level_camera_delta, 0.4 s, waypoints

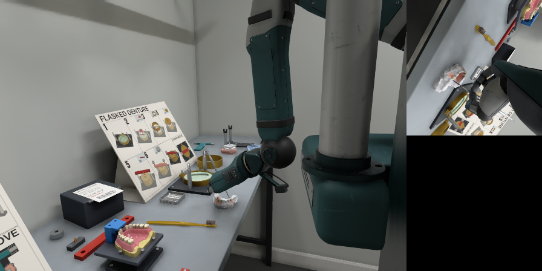R 36 300 712, -11 41 90, -92 30 -25, 0, tips 18 36 106, 20 51 108, 6 45 63. Base. Camera 364, -1 22 98, 100 4 0

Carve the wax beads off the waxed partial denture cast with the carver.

R499503500t501509496i501490492m500500501 B500500500
